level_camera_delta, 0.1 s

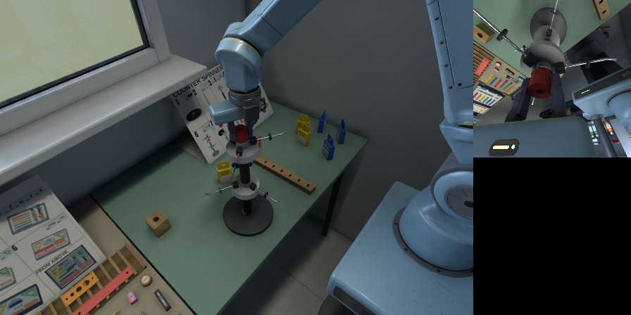R -7 406 515, 0 100 0, 95 0 32, 31. Base. Camera 738, -6 69 72, 100 8 0

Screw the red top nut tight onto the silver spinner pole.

R499500497500518500497 B500500500
